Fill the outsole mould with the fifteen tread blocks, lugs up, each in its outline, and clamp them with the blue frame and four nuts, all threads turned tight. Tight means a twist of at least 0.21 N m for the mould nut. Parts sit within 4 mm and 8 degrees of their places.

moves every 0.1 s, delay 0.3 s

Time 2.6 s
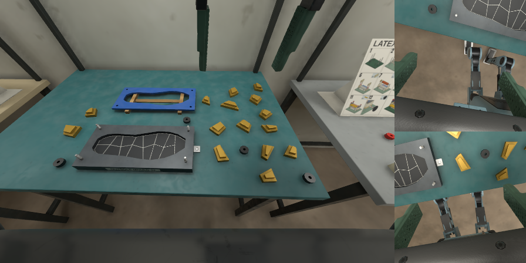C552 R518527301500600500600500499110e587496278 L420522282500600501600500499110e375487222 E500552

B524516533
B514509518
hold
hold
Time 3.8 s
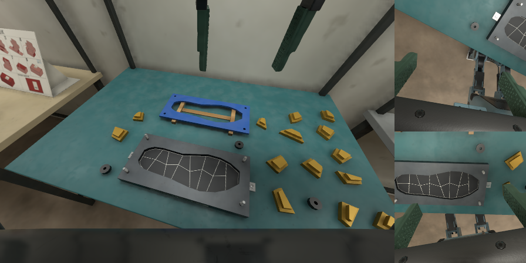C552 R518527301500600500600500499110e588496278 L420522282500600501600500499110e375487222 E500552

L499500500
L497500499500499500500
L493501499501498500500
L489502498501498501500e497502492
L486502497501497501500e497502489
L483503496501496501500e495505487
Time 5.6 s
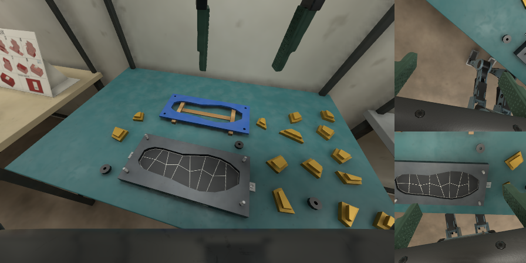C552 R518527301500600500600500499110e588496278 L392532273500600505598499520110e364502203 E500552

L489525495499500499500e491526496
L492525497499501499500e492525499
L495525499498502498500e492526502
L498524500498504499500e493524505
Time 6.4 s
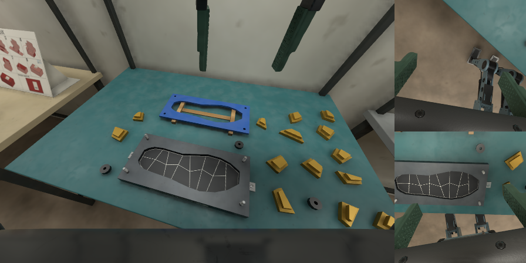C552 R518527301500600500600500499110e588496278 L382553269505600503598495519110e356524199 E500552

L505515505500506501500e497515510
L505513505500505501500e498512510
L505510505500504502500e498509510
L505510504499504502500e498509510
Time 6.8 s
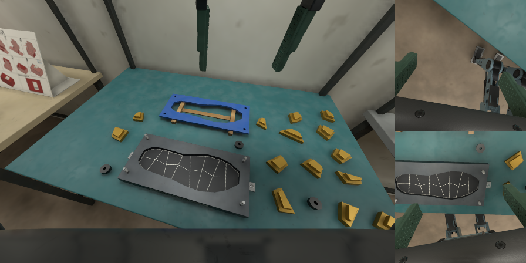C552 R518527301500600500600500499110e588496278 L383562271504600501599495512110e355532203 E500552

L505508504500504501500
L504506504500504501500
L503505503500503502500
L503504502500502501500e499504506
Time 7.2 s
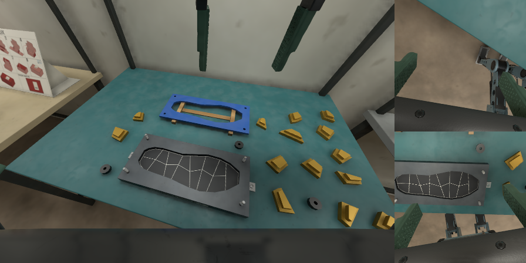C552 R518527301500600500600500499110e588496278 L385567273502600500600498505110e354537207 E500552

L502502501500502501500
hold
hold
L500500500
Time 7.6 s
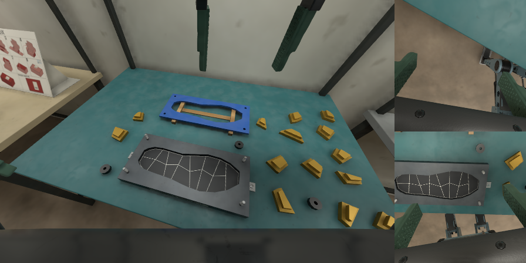C552 R518527301500600500600500499110e588496278 L387569274500600500600500501110e353538209 E500552

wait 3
R499500499500500501500
R497500498499501502500
R495501496497502504500
R492501495496503506500
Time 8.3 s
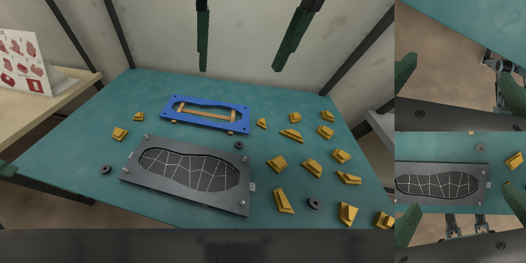C552 R518527301500600500600500499110e588496278 L387569275500600500600500500110e353539210 E500552

R490501493495504507500e504501499
R488500491494505509500e505500498
R486498489492507511500e507502498
R484496487490508512500e507504499
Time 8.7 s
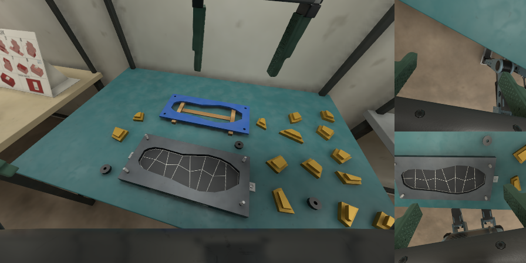C552 R516528299493600496600507496110e588497278 L387569275500600500600500500110e353539210 E500552

R482494486488509513500e507504499
R479491485487510515500e508504499
R478488484485512516500e510505499
R478484484482513517500e511506499
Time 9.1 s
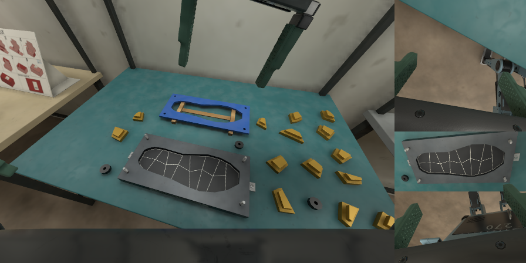C552 R509526294476596485596521484110e591497278 L387569274500600500600500500110e353539210 E500552

R478479485479515517500e512507499
R479474487477516517500e511507499
R479469490475517517500e512507498
R481464493472518517500e513508498
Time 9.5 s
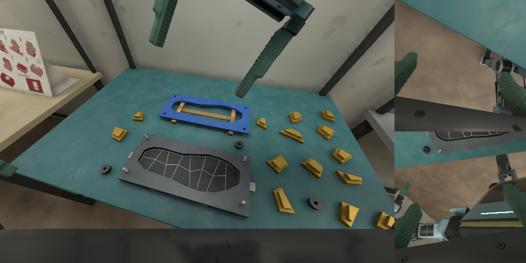C552 R500521287451582471584536460110e595499277 L387569274500600500600500500110e353539210 E500552

R484460498468520518500e514508497
R487457505465520517500e514509497
R491455512463520516500e513509497
R496454519461519516500e514509496
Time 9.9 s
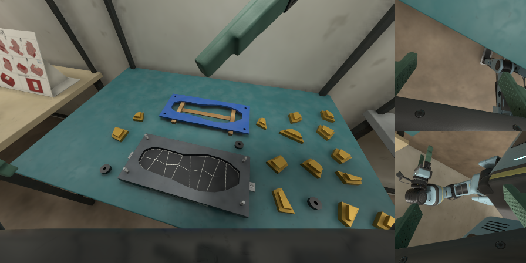C552 R491507283424552461560532426110e599502276 L387569275500600500600500500110e353539210 E500552

R502455526458520516500e515510496
R507459534455519515500e515511496
R512464541453518515500e514510495
R517472548451518515500e514509494
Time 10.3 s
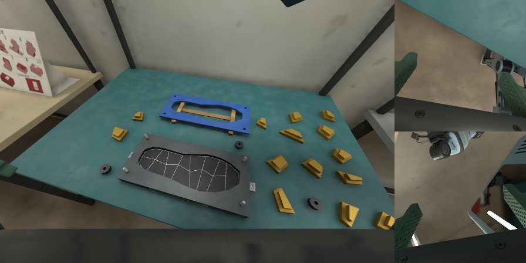C552 R488487289405510469530494405110e605505275 L387569274500600500600500500110e353539210 E500552

R522482552449517515500e515509493
R527493555448517515500
R532505556447516515500
R535516553448516514500
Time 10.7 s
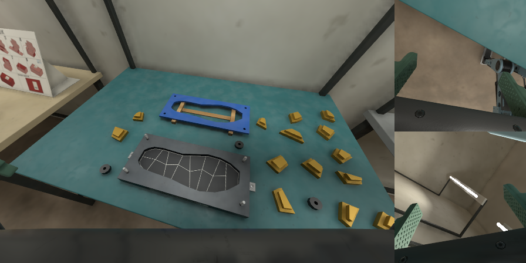C552 R494473307403477502514435426110e611509272 L387569274500600500600500500110e353539210 E500552

R538528548449516514500
R541538542449516514500e517514490
R545548536450517513500e517515489
R547554526453517511500e517514487
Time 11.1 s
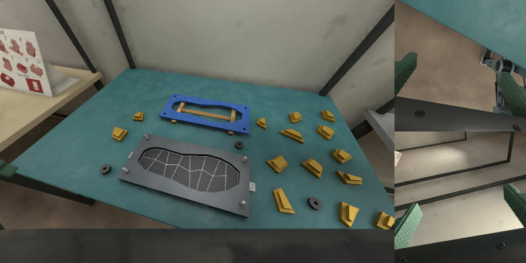C552 R508476331414475545523403489110e617513269 L387569274500600500600500500110e353539210 E500552

R551559517455518511500e519515484
R553560507458518509500e519515482
R556562499460519507500e519518481
R557561490463519506500e520519477
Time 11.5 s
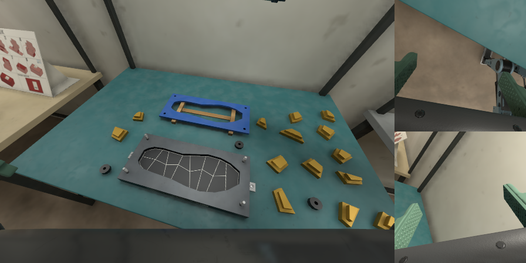C552 R528497344431504573546424547110e624519264 L387569274500600500600500500110e353539210 E500552

R557559482466519504500e519518475
R557555476469519502500e517519475
R556553469470519501500
R553548465472518500500
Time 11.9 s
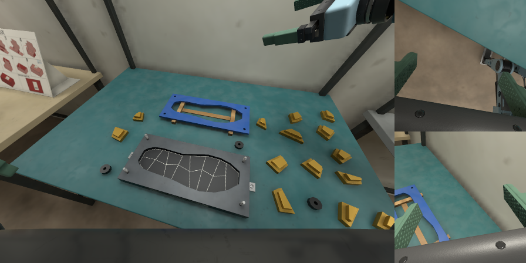C552 R552524343450541576569465564110e633527255 L387569274500600500600500500110e353539210 E500552

R551543460473517499500
R547539456475516498500e511512471
R544534455477516497500 Le500499500
R539529455478515497500e508508474
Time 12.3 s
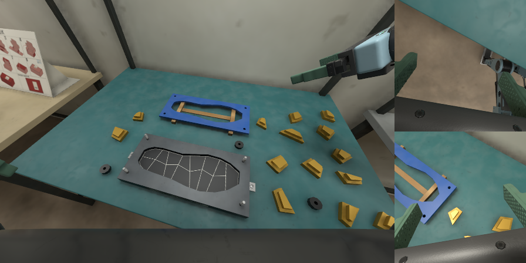C552 R575545329468571563585493552110e640534243 L387569274500600500600500500110e353539210 E500552

R536524454480514496500
R532522454481512496500
R528515457483511496500
R524512460484510496500
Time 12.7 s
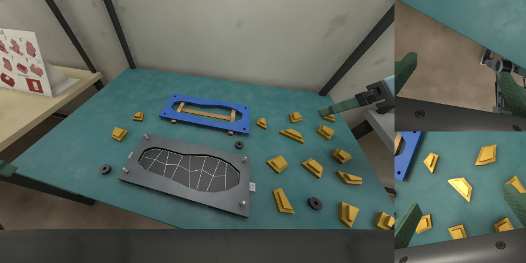C552 R593560309482589541595505531110e644537229 L387569274500600500600500500110e353538210 E500552

R521509464486509496500
R518507467487508496500e501498485
R515505470489507496500e499497485
R513503475491506497500e499498487
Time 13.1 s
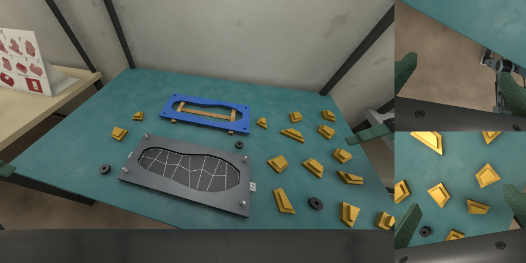C552 R604566291492598520599505513110e646539219 L387568274500600500600500500110e353539210 E500552

R510502480492504497500e499499491
R507501484494503498500e499499493
R505501489496502498500e500499495
R503500494498502499500
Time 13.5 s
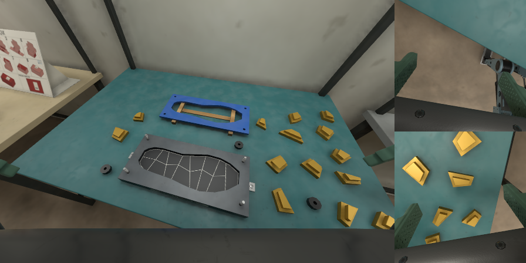C552 R610569279498600505600502503110e646540212 L387570275500600500600500500110e353539210 E500552

R501500498499501500500
hold
R500500500
hold
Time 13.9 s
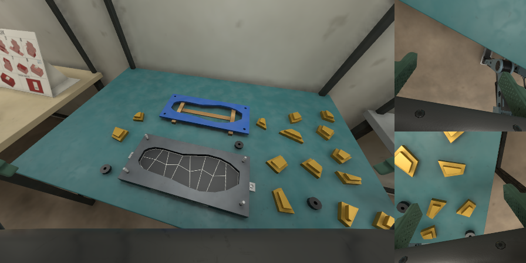C552 R612569274500600500600500500110e646539210 L387569275500600500600500500110e353539210 E500552

R500500500500500500460
R501500503500500500460
R502500508500501500460
R506500521500502500460
R510500534500504500460
R513501547500506500465
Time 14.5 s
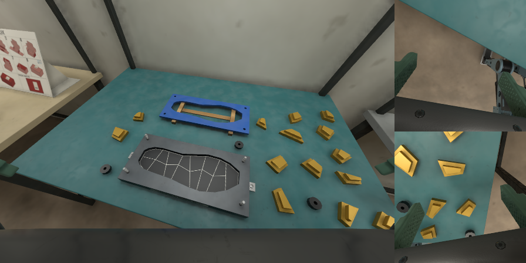C552 R612569275500600500600500500096e646539210 L387569275500600500600500500110e353539210 E500552

R515501554500506499500
R516500558500506499500
R516501558501507499500
R516504558501507499500
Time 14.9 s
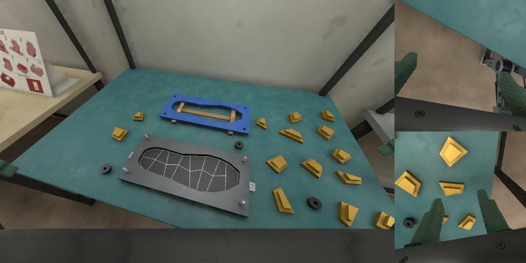C552 R616569288499600500600501494038e646540222 L387569275500600500600500500110e353539210 E500552

R516508557501507499500
R516517556501507500500
R516524556501506500500e476503544
R513528547500505499500e477501535
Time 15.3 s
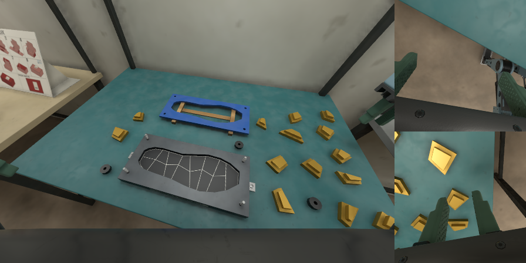C552 R623570313500600500599500484032e641542243 L387569275500600500600500500110e353539210 E500552

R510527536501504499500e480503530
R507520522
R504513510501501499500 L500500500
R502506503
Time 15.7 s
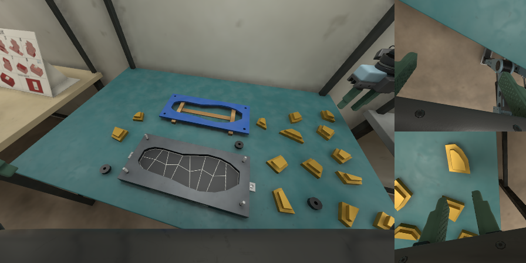C552 R630579335499600499597501475032e631543261 L387569274500600500600500500110e353539210 E500552

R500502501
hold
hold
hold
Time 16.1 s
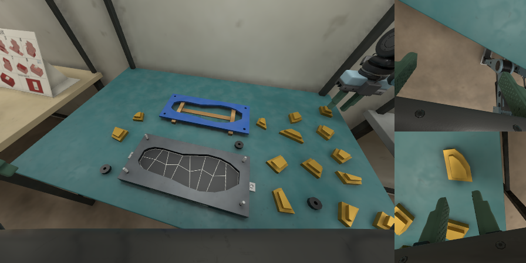C552 R632585341500600499596500473032e627545266 L387569275500600500600500500110e353539210 E500552

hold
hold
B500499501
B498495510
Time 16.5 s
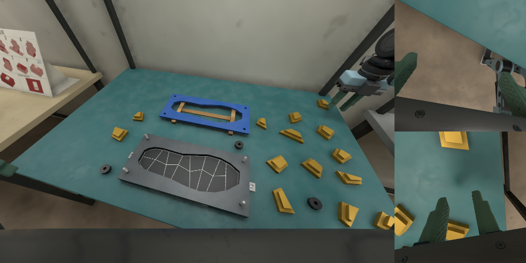C552 R632585341500600500596500473032e627545266 L387569275500600500600500500110e353539210 E500552

B494488526
B490480544
B488473557
B487470562
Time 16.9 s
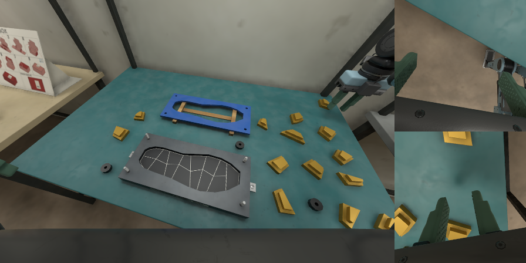C552 R632585341500600500596500473032e628545264 L387569275500600500600500500110e353539211 E500552

B487471560
B489475553
B492482539
B496491521
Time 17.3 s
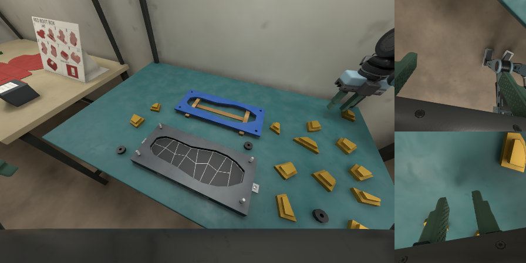C552 R632585341500600500596500473032e627545264 L387569275500600500600500500110e352539214 E500552

hold
hold
hold
hold
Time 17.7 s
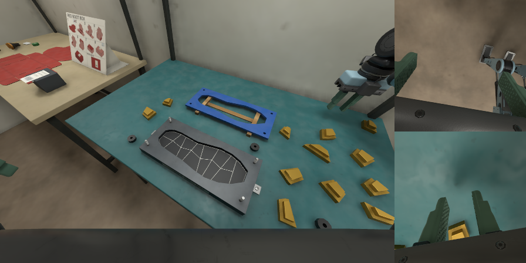C552 R632585341500600500596500473032e627545266 L387569275500600501600500500110e353539210 E500552

hold
hold
hold
R502500499500501500500
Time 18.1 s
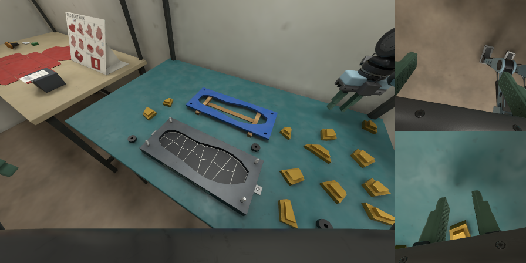C552 R632585341500600500596500473032e627545266 L387569275500600500600500500110e353539210 E500552

R506500498500502500500
R515500495500505500500
R524500492500508500500
R532500488500511500500
R537500486500513500500
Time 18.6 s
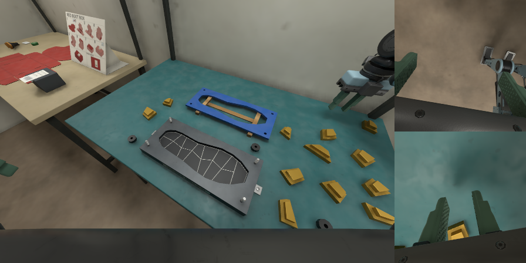C552 R633585341500600500596500471032e628545265 L387569275500600500600500500110e353539210 E500552

R540500486500514500500
R540500486500514500500
R536499487500512500500
R532499489500511499500
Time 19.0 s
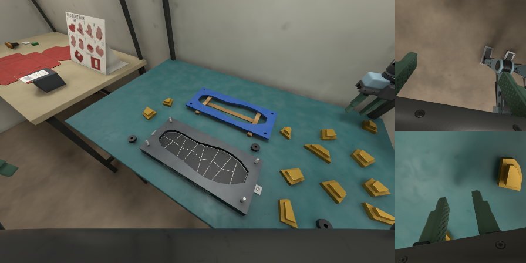C552 R648585335500600500589500455032e630544262 L387569275500600500600500500110e353539210 E500552

R522500493500508499500
R512500496
R505500498500501500500
hold
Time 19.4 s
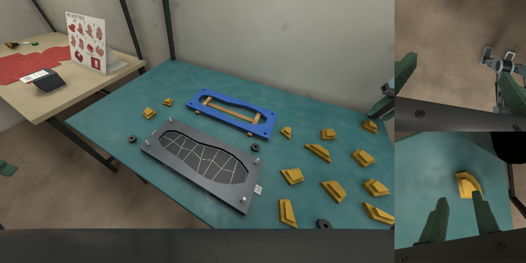C552 R663585330500600500580500440032e631543261 L387569275500600500600500500110e353539210 E500552

hold
hold
R500502500
R500504499
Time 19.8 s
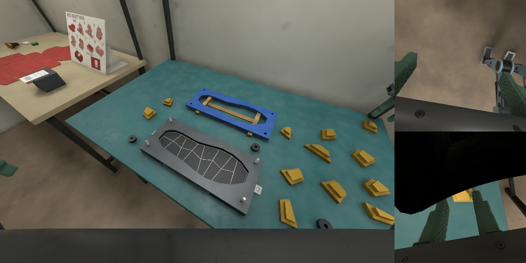C552 R665585329500600500579500438032e631543261 L387569275500600500600500500110e353539210 E500552

R500510499500501499500
R499515498
R499517499
R500516499
R500512500
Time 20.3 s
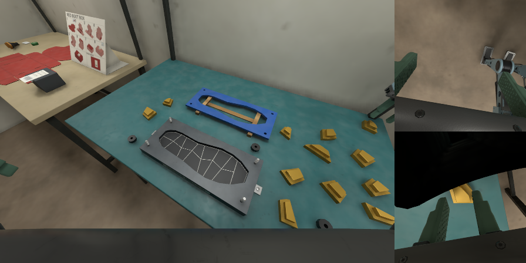C552 R665587329500600500578500438032e631544260 L387569275500600500600500500110e353539210 E500552

R500507500
hold
hold
R500500500500500500477
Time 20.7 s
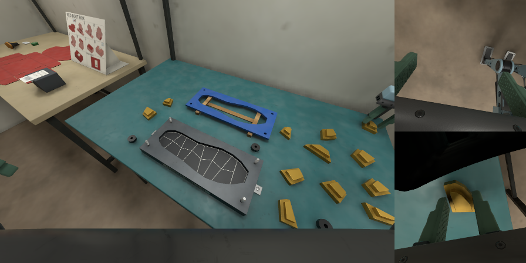C552 R664594329501600500578499438032e632547259 L387569275500600500600500500110e353539210 E500552

hold
hold
hold
hold
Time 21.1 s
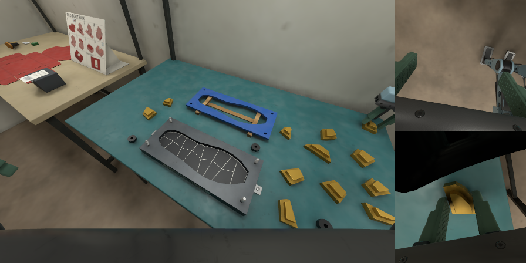C552 R664594329501600500578499438025e632547259 L387569275500600500600500500110e353539210 E500552

hold
R498494500
R494486500500498500500e502493497
R482477499500495500500e506490491
R467472498500491501500
R451480496500487501500
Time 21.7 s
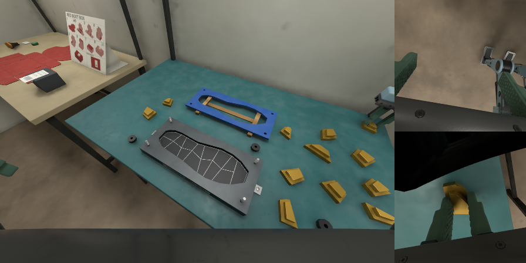C552 R664594329501600500578499438020e632547259 L387569275500600500600500500110e353539210 E500552

R439490496500484500500
R433498495500482500500
R432499496500481501500e501502498
R431499496500482501500e497501506
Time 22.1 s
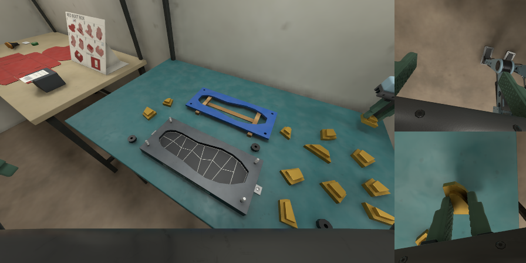C552 R651584328500600500585500448020e635544254 L387569275500600500600500500110e353539210 E500552

R430499496500482501500e494502511
R431500496499481501500e491503515
R431500496499481501500e487503521
R431499496500482501500e484503524
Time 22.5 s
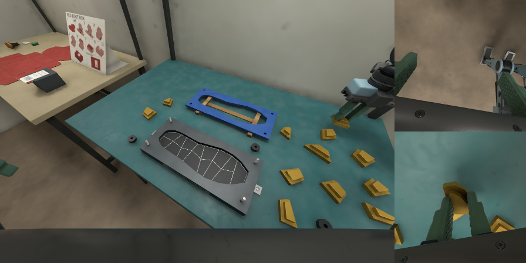C552 R622584326501600501596499472020e636546252 L387569275500600500600500500110e353539210 E500552

R431499496500482501500e480504527
R432499496500482500500e476503530
R433499496500482500500e473500531
R431499496500481501500e469493532
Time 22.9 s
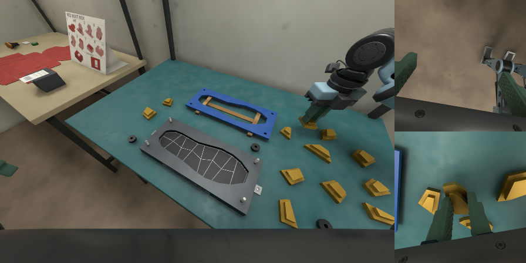C552 R592584325500600500600500500020e631547260 L387569275500600500600500500110e353539210 E500552

R432499496500482501500e466492531
R432500496500482500500e461496531
R432500496500482500500e455500531
R432499496500482501500e453491528
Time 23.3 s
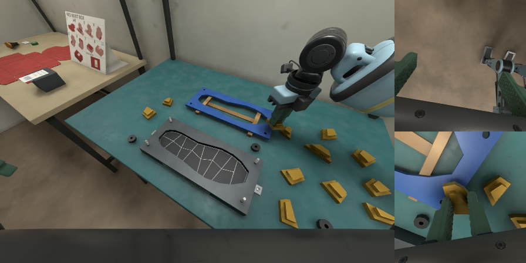C552 R563584323500600500596500527020e620546274 L387569275500600500600500500110e353539210 E500552

R432500496500482501500e450487525
R433498496500482500500e447490521
R432499496500481500500e443495518
R433499496500482501500e440497514
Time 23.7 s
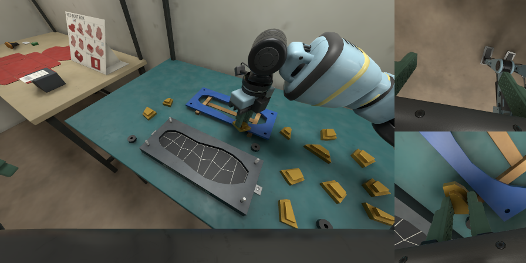C552 R533584321500600500586500552020e601544287 L387569274500600500600500500110e353539210 E500552

R433500495500482501500e439498509
R436499496500483501500e440496504
R444500496500485500500e447496499
R460500498500490500500
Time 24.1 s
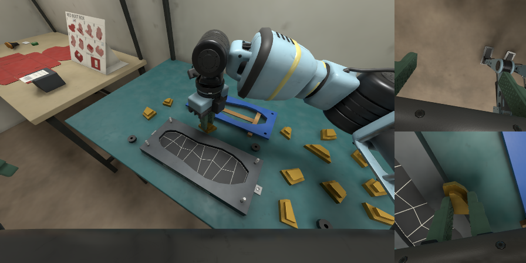C552 R505584320500600499569500573020e576541295 L387569274500600500600500500110e353539210 E500552

R477499499501494501500
R491499500500497501500
hold
R500499501500500500500
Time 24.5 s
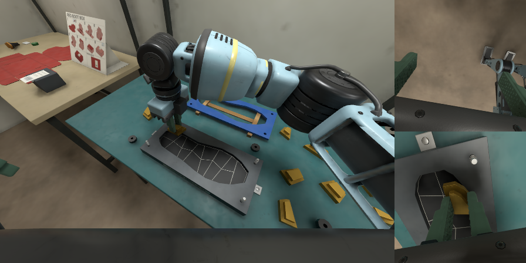C552 R481585318500600499551500586020e554540296 L387570275500600500600500500110e354539210 E500552

hold
hold
hold
R500500499
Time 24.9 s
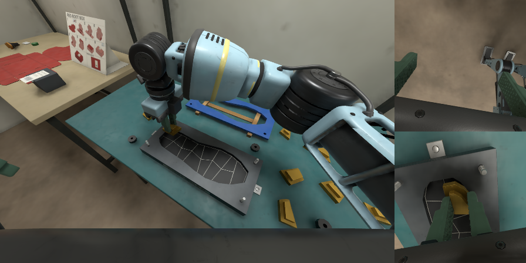C552 R478585318500600499549501587020e551540296 L387570275500600500600500500110e353539210 E500552

R500502498
R500503497
R500503497
R499503498
R499504498
R499504498
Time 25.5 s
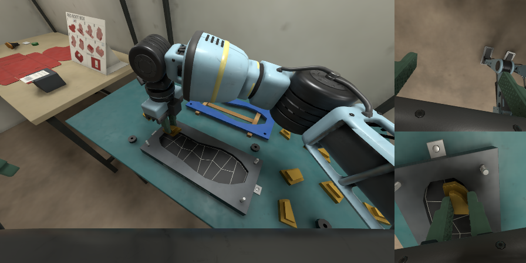C552 R478585318500600500549501587020e551541296 L387570275500600500600500500110e353539210 E500552

R500504499
R500505499
R500505500
R500505501
